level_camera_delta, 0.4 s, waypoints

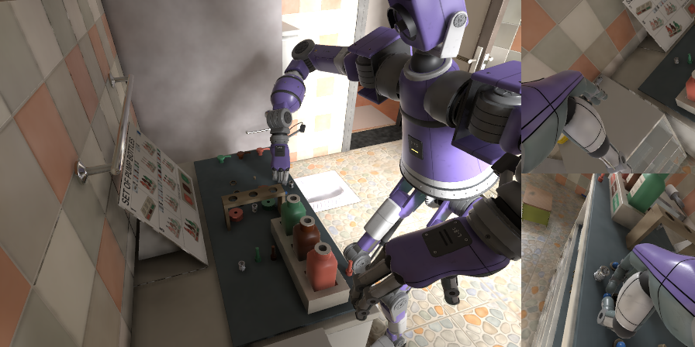R 49 665 888, 0 100 0, -7 0 -100, 0, tips 18 34 106, 19 56 109, 6 43 69, -10 41 61. L 169 373 242, 0 100 0, 100 0 -7, 96, tips 15 12 123, 21 -106 124, 4 -106 125, -13 -107 122. Base. Camera 1497, -3 57 82, 100 5 0

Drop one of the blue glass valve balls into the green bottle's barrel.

R500502500500500500499t501501499i500497498m500500500r500500500 L501501500500499500500 B499500500
